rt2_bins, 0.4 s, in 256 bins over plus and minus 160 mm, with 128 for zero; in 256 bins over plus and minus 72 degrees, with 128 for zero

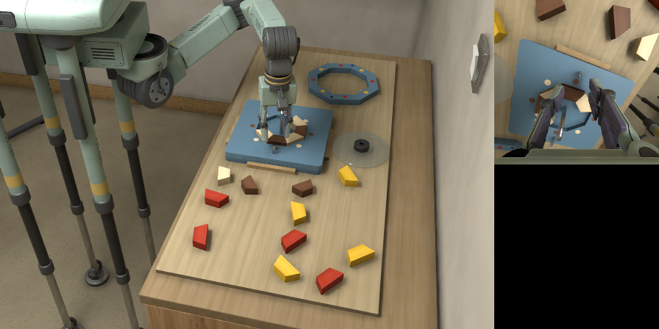R 568 -70 956, 0 0 -100, -98 -22 0, 43. Base. Camera 616 -1156 1771, -8 76 -65, 99 11 0

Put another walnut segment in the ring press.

0 159 78 128 129 128 68 160 128 128 128
